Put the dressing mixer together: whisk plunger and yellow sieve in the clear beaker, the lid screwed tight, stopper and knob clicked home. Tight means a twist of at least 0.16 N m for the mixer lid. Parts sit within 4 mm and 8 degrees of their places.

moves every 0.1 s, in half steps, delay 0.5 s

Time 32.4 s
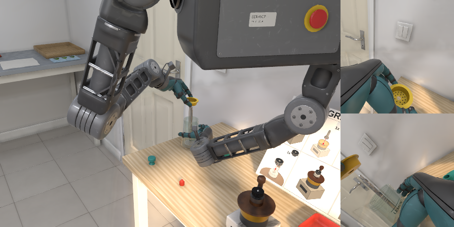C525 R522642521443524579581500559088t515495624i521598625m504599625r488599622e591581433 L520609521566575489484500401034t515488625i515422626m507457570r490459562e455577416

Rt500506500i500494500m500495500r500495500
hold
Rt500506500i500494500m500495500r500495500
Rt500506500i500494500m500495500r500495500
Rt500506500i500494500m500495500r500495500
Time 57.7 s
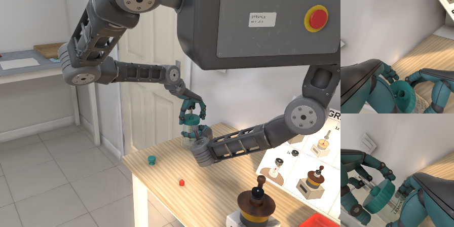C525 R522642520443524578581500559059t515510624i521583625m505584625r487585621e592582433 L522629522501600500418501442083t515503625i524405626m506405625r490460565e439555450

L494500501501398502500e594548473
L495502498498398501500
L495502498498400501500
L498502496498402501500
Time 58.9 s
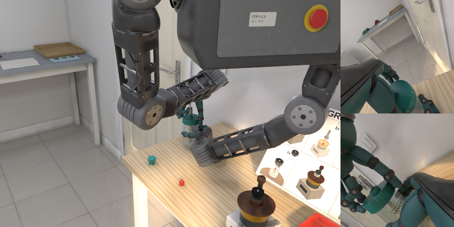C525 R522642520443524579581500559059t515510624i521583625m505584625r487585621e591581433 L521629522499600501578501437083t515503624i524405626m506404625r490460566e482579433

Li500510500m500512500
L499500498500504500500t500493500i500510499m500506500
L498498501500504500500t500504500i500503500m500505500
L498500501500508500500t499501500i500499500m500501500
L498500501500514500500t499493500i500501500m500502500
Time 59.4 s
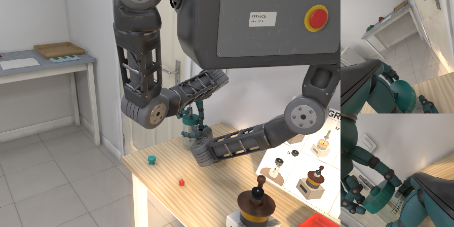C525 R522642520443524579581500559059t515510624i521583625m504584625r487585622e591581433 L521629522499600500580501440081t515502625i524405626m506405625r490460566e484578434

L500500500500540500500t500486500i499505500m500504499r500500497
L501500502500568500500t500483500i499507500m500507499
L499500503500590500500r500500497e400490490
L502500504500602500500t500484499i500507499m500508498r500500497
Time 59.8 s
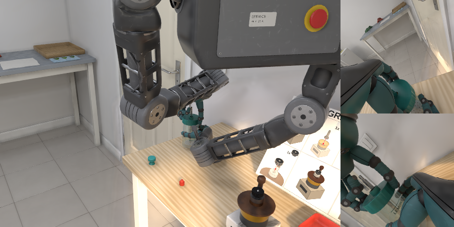C525 R522642520443524579581500559059t515510624i521583625m504584625r487585622e591581433 L521629522499600501578501438065t516496625i524416625m506416625r490460566e484579434

L503500501502608499500r500500497e385464509
L504500500502610499500m500507499r500500497
L503500501502608499500r500499497
L504500500501606497500
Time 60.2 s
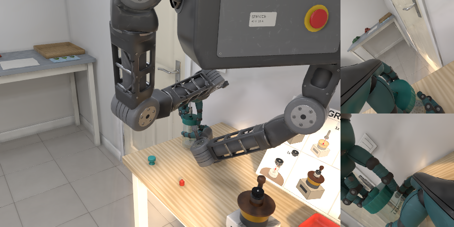C525 R522642521443524579581500559059t515510624i521582625m504584625r487584622e591581433 L521629522499600501565501424063t516495625i524417626m506417625r490460564e476579432

L504500498499598498500
L504500498499590498500i499506500r500499498
L504500498499584498500
L502500499499580498500
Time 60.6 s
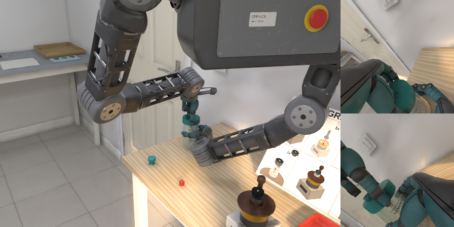C525 R522642521443524579581500559059t515510624i521583625m504584625r487585622e591581433 L521630522499600501489501401062t515495624i524417625m506418625r490460560e454572434

L502502499499576498500r499499499
L504500498499574498500
L504500498499564498500
L504500498499550498500
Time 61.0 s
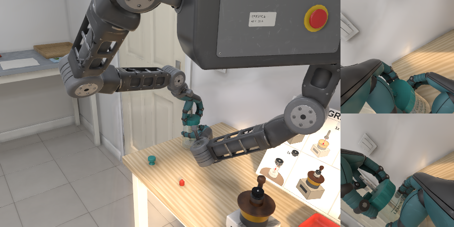C525 R522642520443524579581500559059t515510624i521583625m504584625r487585622e591581433 L522630522499600501427500431062t515495624i524417625m506418625r490459558e441559445

L504500498499528498500
hold
hold
Lt500485500i500505500m500506499
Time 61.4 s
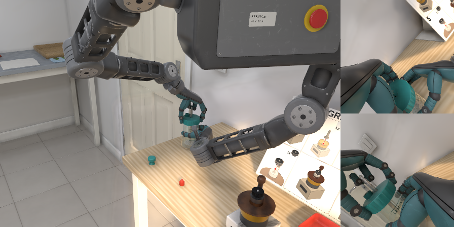C525 R522642520443524579581500559059t515510624i521583625m504584625r487585622e591581433 L522630521500600501402500479062t515495624i523417625m506418625r489457556e442552456

Lt500493500i500502500m500503500
Lt500501500i500499500m500499500
L502500499500496500500t500503500i500497500m500497500
L503500501500474500500t500504500i500495500m500495500
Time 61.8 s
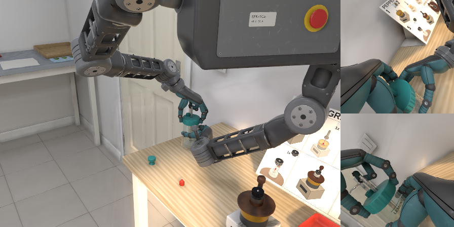C525 R522642520443524579581500559059t515510624i521583625m504584625r487585622e591581433 L522630521501600500400501502062t515495624i523418625m506418625r489457556e445551459

L500502500500450500500t500509500i500488500m500488500r500501503
L498502501500434500500r501502506
L498500501500428500500t500503500m500493500r501503507e473514462
L501498502499426498500t500497500r500501506
L500500500499424498500r500500504
Rt499518498m501495500r501498499 L499500503500420500500
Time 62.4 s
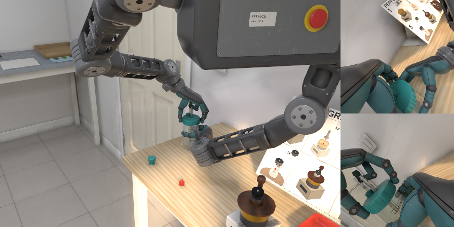C525 R522642520443524579581500559059t515510624i521583625m504584625r487585622e591581433 L522630521501600500400501495069t515499624i524415625m506415625r489457556e444552458

L497500504500414500500
L497500504502406499500r500500501
L496500502501400502500
L496502500501400502500
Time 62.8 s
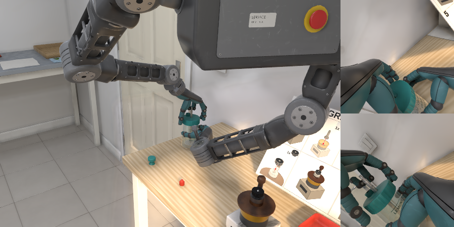C525 R522642521443524578581500559059t515510624i521583625m504584625r487585622e592582433 L522630522500600501411501454086t515506624i524405625m506405625r490460562e439554451

L496502500501400502500
L495502498499400503500
L497500499498400501500e606526500
L496502497498404501500
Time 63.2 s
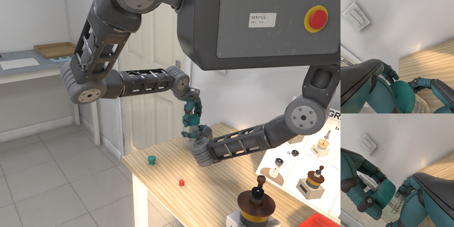C525 R522642520443524579581500559059t515510624i521583625m504584625r488585621e592582433 L522630522501600501458501409083t515503624i524405625m506405625r490460565e445566439

L498502496499424503500
L502502495499446503500
Rt501518498r500497500 L499502498498470501500
L500502500498488501500
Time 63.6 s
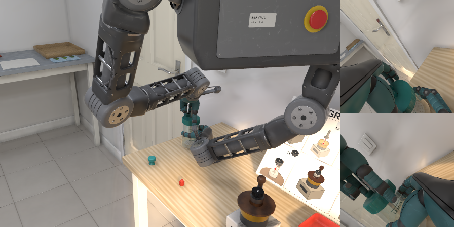C525 R522642520443524579581500559059t515510624i521583625m504584626r488585621e592582433 L521630522500600501528501404083t515503624i524405625m506405625r490460566e464577432

hold
L502500499
Rt501521497i500488499 Lt500494500i500505500m500505500
Rt501524497i500486499m500494499 Lt500487500i500512500m500512500
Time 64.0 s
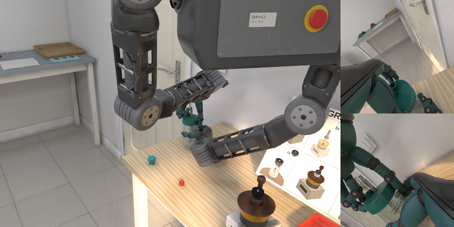C525 R522642520443524579581500559059t515510624i521583625m504584626r488585621e591581433 L521630522499600501571502430083t515503624i524405625m506405625r490460566e481579433

Rm500493499 L500500500500502500500t500487500i500512500m500512500
Rr500496500 L500500500500504500500t500498500i500499500m500499500
L498500501500504500500t500493501i500498501m500498500r500500499
L498500501500508500500t500484500i500503500m500503499r500500497
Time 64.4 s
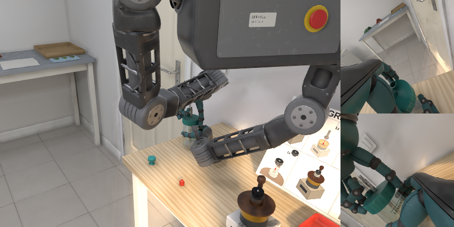C525 R522642520443524579581500559059t515510624i521583625m504584626r488585621e592582433 L521630522499600501577502437083t515503624i524405625m506405625r490460566e483579434

L498500501500516500500t501476499i499509500m500509499
L498502501500542500500r500500497e450498495
L497502504501568502500t500476497i499511499m500511498r500500497
L497502504501590502500t500476497
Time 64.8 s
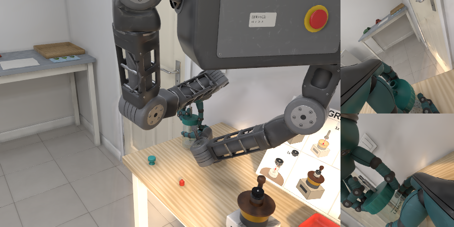C525 R522642521443524579581500559058t515510624i521582625m504584626r488585622e591581433 L521630522499600501576501436065t516495624i524414626m506414626r490460566e483579434

L499502503500602500500r500500497e389474500
L501500502502608499500i500509500m500509499
L501500502502608499500r500499497
L503500501502608499500e405438543
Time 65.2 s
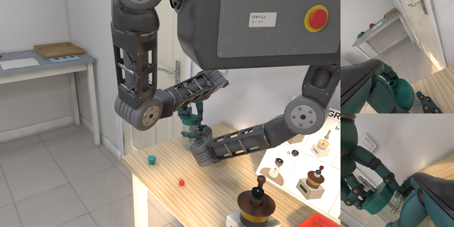C525 R522642521443524579581500559058t515510624i521582625m504584626r488584622e591581433 L521630522499600501566501425062t516492625i523414626m506414625r490459563e478579433

L504500503501606497500
L503502501501596497500t501475497i499509499r500499498
L504502500501584497500
L504502498499578498500
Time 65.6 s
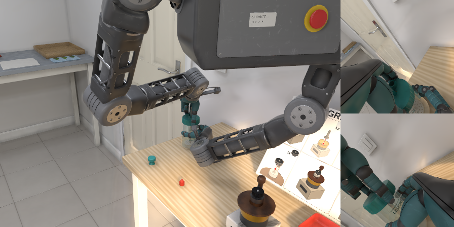C525 R522642521443524579581500559058t515510624i521582625m504584626r488584622e591581433 L521630522499600500514501401062t516493625i523416625m506416625r490459560e457574433

L502502499499576498500
L504502498499576498500
L505502497501574497500
L507500496501566497500
